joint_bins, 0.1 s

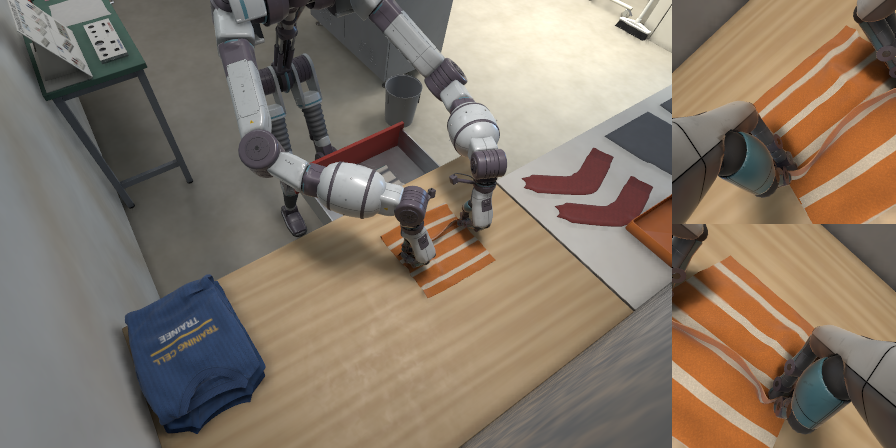R joints 86 18 -71 64 56 -78 35, 844 -33 833, -40 -5 -92, 91 12 -40, 0, tips 21 44 151, 35 55 152, 6 56 152. L joints 74 26 -45 70 44 -86 21, 838 195 838, -40 5 -92, -91 10 40, 0, tips 18 -53 152, 33 -60 154, 5 -60 153. Torso joints 490. Base. Camera 1301 -560 1971, -49 28 -83, 50 87 0

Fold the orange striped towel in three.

128 128 128 128 128 128 128 0 127 118 131 129 138 131 128 139 130 128 128 128 128 128 128 128 0 126 142 133 130 116 133 127 118 130 128 128 128 128
